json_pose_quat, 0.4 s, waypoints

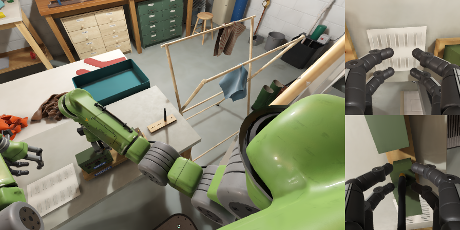R 531 24 1009, 0 0 -100, -98 21 0, 27, tips 19 -22 147, 18 22 147, -18 22 146, -18 -22 147. L 583 287 1019, 0 0 -100, -8 -100 0, 28, tips 18 22 146, 18 -22 146, -18 -21 146, -18 21 146. Base. Camera 98 -39 1623, 52 -34 -78, -54 -84 0
{"right": {"position": [0.531, 0.024, 1.009], "rotation": [0.001, 0.630, -0.777, 0.002], "gripper": 0.027, "thumb": [0.019, -0.022, 0.147], "index": [0.018, 0.022, 0.147], "middle": [-0.018, 0.022, 0.146], "ring": [-0.018, -0.022, 0.147]}, "left": {"position": [0.583, 0.287, 1.019], "rotation": [0.000, 0.999, -0.042, 0.002], "gripper": 0.028, "thumb": [0.018, 0.022, 0.146], "index": [0.018, -0.022, 0.146], "middle": [-0.018, -0.021, 0.146], "ring": [-0.018, 0.021, 0.146]}, "base": [0.000, 0.000, 0.000]}

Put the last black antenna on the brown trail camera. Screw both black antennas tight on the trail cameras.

{"right": {"position": [0.527, -0.018, 1.012], "rotation": [0.001, 0.638, -0.770, 0.000], "gripper": 0.028, "index": [0.018, 0.021, 0.147], "middle": [-0.018, 0.022, 0.147]}, "left": {"position": [0.615, 0.178, 1.017], "rotation": [0.000, 0.999, -0.043, 0.001], "middle": [-0.018, -0.022, 0.146], "ring": [-0.018, 0.022, 0.146]}}
